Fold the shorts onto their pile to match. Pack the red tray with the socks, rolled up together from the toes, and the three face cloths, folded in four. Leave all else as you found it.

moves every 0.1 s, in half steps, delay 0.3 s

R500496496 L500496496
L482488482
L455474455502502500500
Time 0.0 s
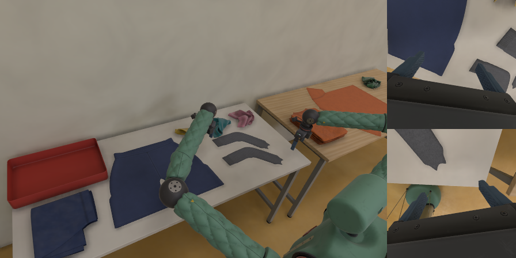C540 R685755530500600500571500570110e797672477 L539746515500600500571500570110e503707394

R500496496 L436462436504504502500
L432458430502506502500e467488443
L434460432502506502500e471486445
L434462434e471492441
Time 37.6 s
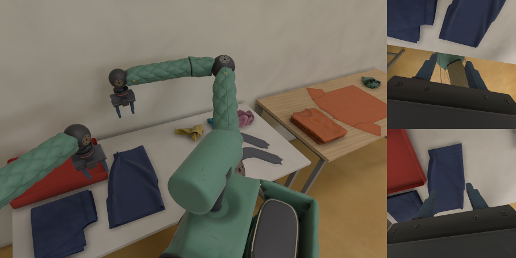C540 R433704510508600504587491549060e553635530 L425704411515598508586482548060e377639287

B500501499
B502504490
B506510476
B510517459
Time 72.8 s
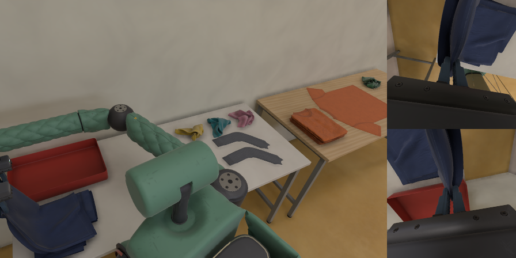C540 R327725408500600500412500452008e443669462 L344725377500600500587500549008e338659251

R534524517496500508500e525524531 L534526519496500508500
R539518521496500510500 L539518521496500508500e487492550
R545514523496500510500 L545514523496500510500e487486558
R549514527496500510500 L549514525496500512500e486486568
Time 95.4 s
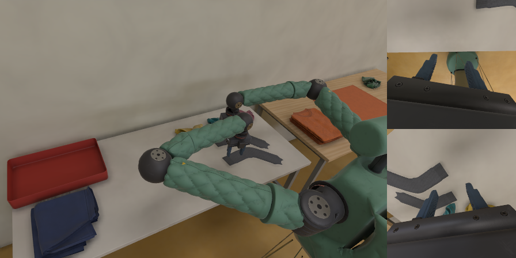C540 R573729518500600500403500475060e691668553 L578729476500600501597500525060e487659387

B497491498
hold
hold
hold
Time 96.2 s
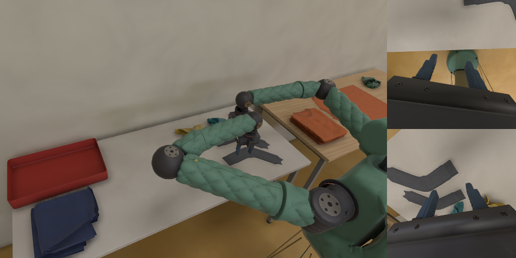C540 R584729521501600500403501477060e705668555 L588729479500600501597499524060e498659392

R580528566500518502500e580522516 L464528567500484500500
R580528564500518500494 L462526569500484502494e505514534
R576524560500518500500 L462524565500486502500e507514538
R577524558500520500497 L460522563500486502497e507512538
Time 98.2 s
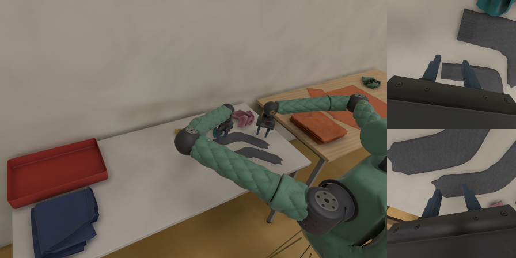C540 R640769563500600500406500534045e764688556 L571769550500600499587500549045e515678439

R522530511500510500500e502518498 L505532546
R510510502e490508502
Re484506504
L500494496
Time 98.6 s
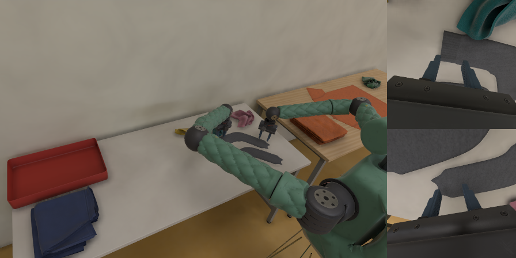C540 R648781567500600500410500544045e769693555 L572781566500600499587500549045e525685453

hold
L502498500
R498500498 L500500498
R494498498 L496500498
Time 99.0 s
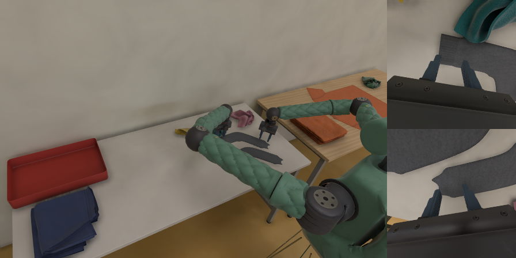C540 R648781567500600500411500545045e770693554 L572781567500600500587500549045e526687454

hold
R496496496
hold
hold
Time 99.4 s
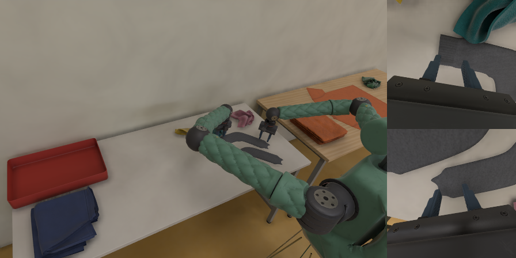C540 R648781568500600500411500545045e770693555 L572781567500600500587500549045e526687454

R502516500 L500516498
R502536502 L500536496
R502546502 L500546496
R502542502 L498542498
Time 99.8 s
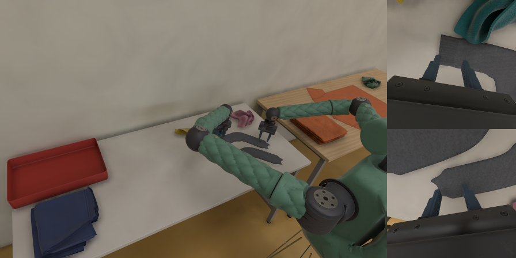C540 R647782567500600500411500545045e769693555 L572781567500600500587500549045e526687454

R502530500 L500530496
R500514498 L500516494
R500506498 L500506496
R500508496 L500506498
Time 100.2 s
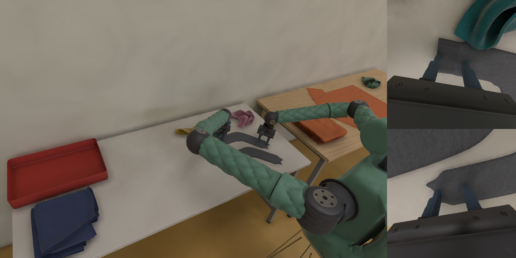C540 R648791568500600500411500545045e769697554 L572791567500600500587500549045e527692455

L500504498
hold
hold
hold
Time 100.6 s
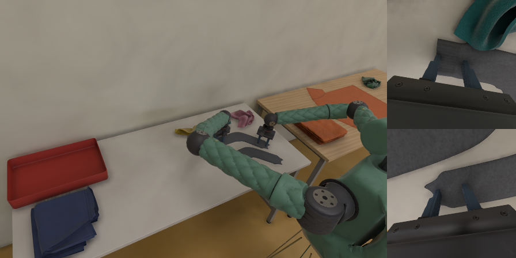C540 R648793568499600500411500545045e768699554 L572793567500600500587500549045e528694455

R498502498500500500492 L500502498500500500492
R496502498500500500490 L502502500500500500490
R496502500 L504502500e514508512
R496502500500500500490 L504502500500500500490
R496502500500500500490
R496502498500500498496 L504502500500500500490
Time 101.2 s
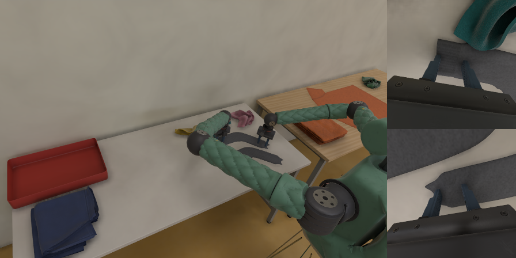C540 R648793569499600500411499545035e768699554 L573793567500600500587501549039e528694456

R496502498 L504502500500500500490
R496502498500500500494 L504502500500500500497
R496502498
R496502498500500500495 L504502498502500498493
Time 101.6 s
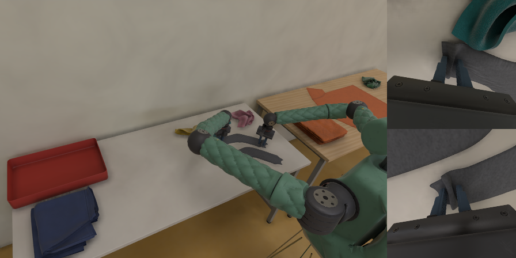C540 R647793569500600500411500545021e767699555 L573793567499600500587501549019e529694456

R496502498 L504502498
R496502498500500500496 L504502500500500500497
R496502500 L504502500
R496502500 L504502500
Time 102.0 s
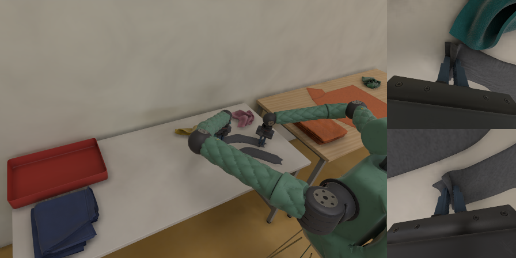C540 R646793569499600500411499545011e766699555 L574793568500600500587500549009e529694457

L504502498
R496502498 L504502500
hold
L502502498
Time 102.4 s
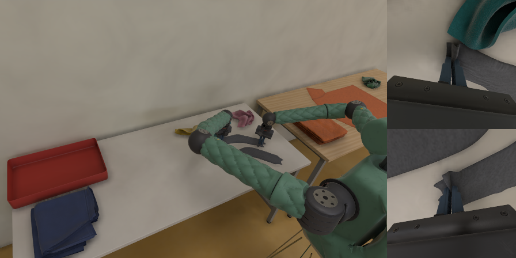C540 R645793570499600500411499545005e765699555 L575793568499600500587501549005e530694457

hold
hold
hold
R498484498 L502482498
R498464500 L504464498
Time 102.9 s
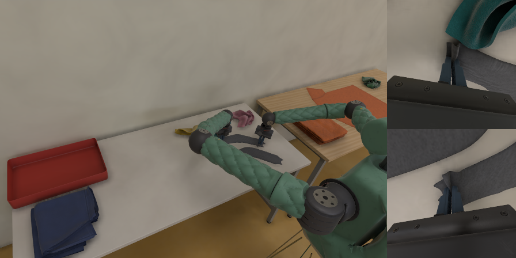C540 R645793570499600500411499545005e765699555 L575793569499600500587501549005e530694458

R496452500e490482504 L504450498e504484506
R496450498 L504450494e506482508
R496452496 L504454494
R498460496 L504462494
R498470498 L502470496
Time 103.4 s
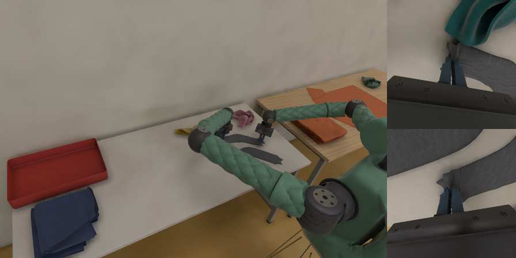C540 R644788571499600500411500545004e766697555 L576788569500600500587500549005e529691457

R496480498 L502480494
R498488492 L502488490
R500492488 L504492484
R507494480500498498500 L509494476500498500500
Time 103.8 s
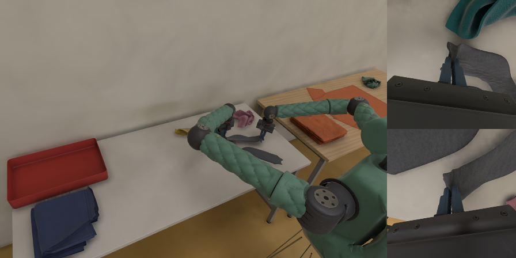C540 R644780570499600500411499545004e766693555 L577780568500600500587500549005e528687456

R509494474 L511494470
R511496468500498500500 L513496464500498500500e498502498
R515496466500498500500 L515496460
R517496462500498500500 L517496456500498500500
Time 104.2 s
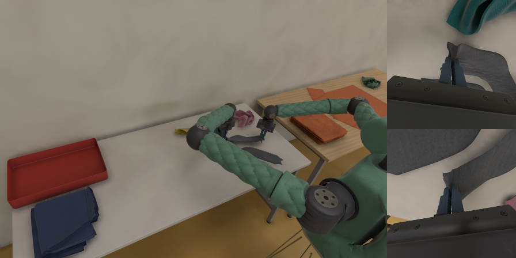C540 R644778568500600500411500545004e767692555 L578778566500600500587501549005e527686455

R519496456500498500500 L519496452500496498500
R519496454500496500500 L519496450
R519496452 L519496448500498500500e490502488
R521496455500496500500e508500498 L519496448500496500500e492498488
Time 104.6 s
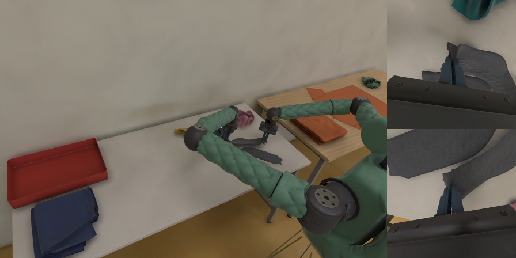C540 R647778562500600500410500543004e770692554 L581778558499600500586501550005e524684451

R521496455 L521496451
R519494456500498500500 L519496450
R517500456 L515500452498498500500
R515498462500498498500 L513496460
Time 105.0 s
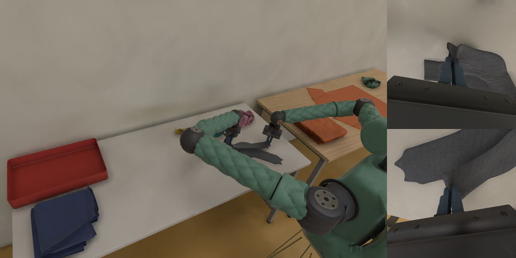C540 R651778553500600500409500541004e775693553 L585778548500600500585500553005e520683446

R515498466 L513496464500498500500
R511496470500498500500 L511498468500498500500
R509496476 L507498474e500502500
R505502480 L505502480
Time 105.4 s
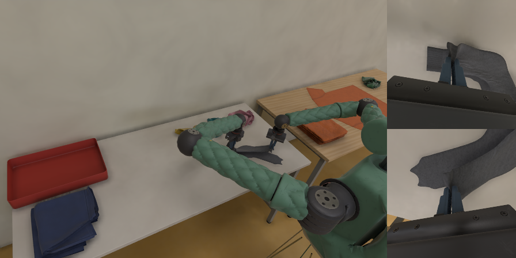C540 R655778544500600500408500540004e778692552 L589777539500600500584500554005e517682442

R502508484 L504508484
R500516488 L502516486
R500522490 L502522488
R500526490 L500526490
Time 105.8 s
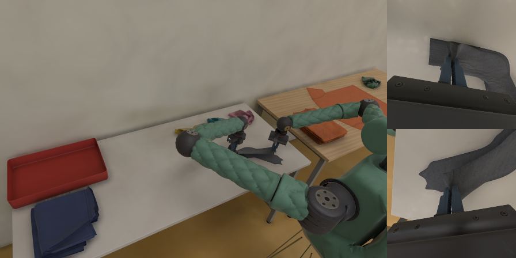C540 R657778539500600500408500539004e779693552 L590778534499600500584501555005e516682440

R502526490e484510504 L500526492
R500516494e488506504 L498516494
hold
R500498496
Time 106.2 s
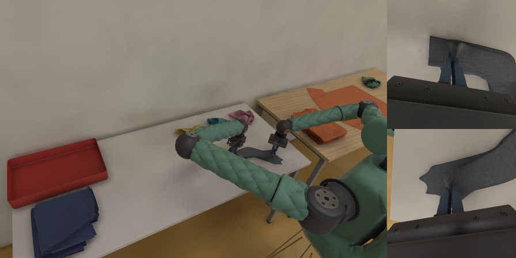C540 R657783538500600500408500539004e779695552 L591783531500600500584500554005e515685439

hold
hold
L500498498
hold
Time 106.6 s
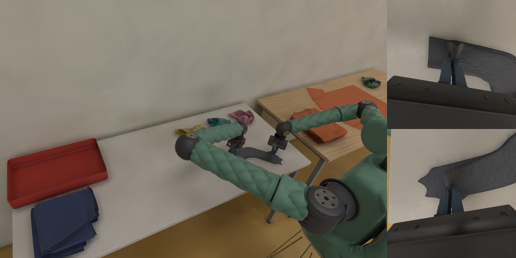C540 R657785537500600500408500539004e778696552 L591785531500600500584501554005e515686439

L498498496
hold
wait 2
R500506496 L498506494
R502516492 L498516492
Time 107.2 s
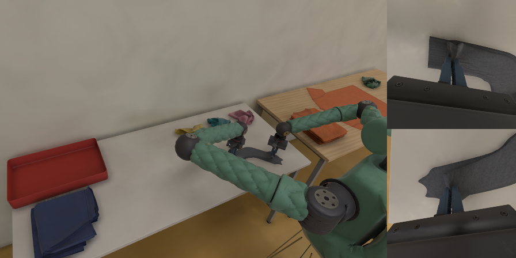C540 R657785537500600500408500539004e778696552 L591785531500600500584501554005e515686439

R502520490 L498522490
R502520490 L500520490e506514508
R504520490 L500520490
R504520492500500500504 L498518490502500500504
R504510494 L496510490
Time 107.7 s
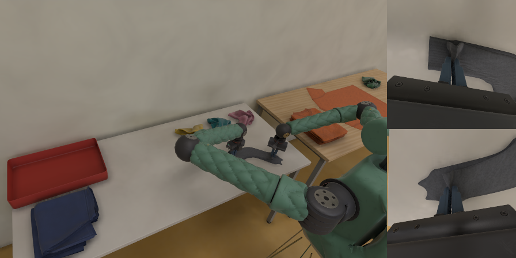C540 R658788536500600500408500539004e778697552 L591788530500600500584501554005e515688439

R506502494500500500511 L494502492500500500507
R508500492 L492498494
R506500494500500500507 L492498494500500500508
R506498494 L492498494
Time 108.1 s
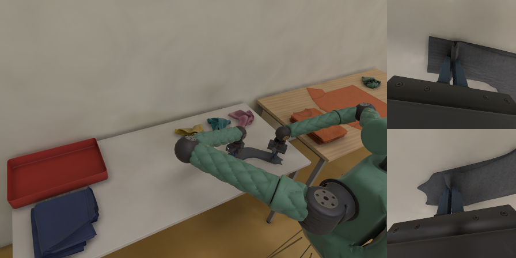C540 R659792535500600500408500539004e778700551 L590792528500600500584500554008e515689438

R506498494500500500508 L494498494500500500508
R506498494 L494498494
R506498494500500500507 L494498494500500500507
R506498494 L492498494
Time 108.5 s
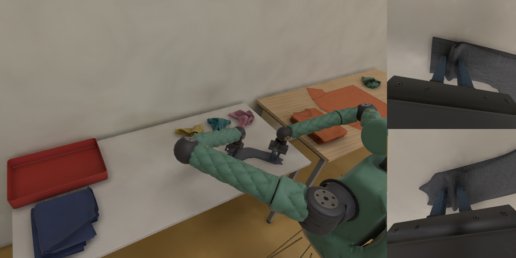C540 R660792534499600500408500539022e780700551 L589792527500600500584500554023e514689437

R506498494500500500508 L492498494500500500508
R506498496 L494498494
R506498496 L494498494
R504498496
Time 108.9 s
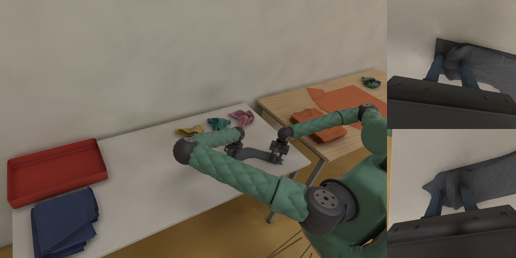C540 R662792534499600500408499539037e781700550 L588792527500600500584500554038e513689436

hold
hold
R500490498 L498486496
R500482498 L498474496
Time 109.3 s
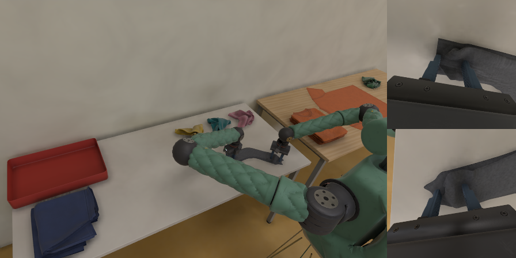C540 R663792533499600500408499539045e782700550 L587792526500600500584500554046e513689435

R500478498 L500466498e500486502
R502478496 L500466496e502488504
R508486496 L494458486e494480492
R514494494e500494500 L487448472
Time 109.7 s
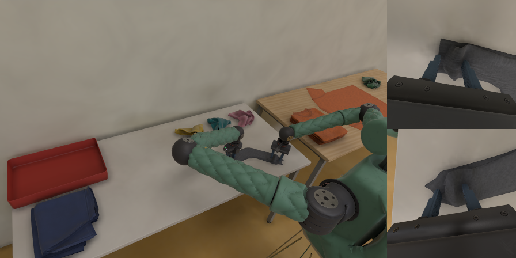C540 R663790533499600500408499539045e783699550 L586789526500600500584500554045e512688434

R518502492e504498498 L483442466
R516498494 L481438465
R510506494 L483444464
R504510496 L483444466
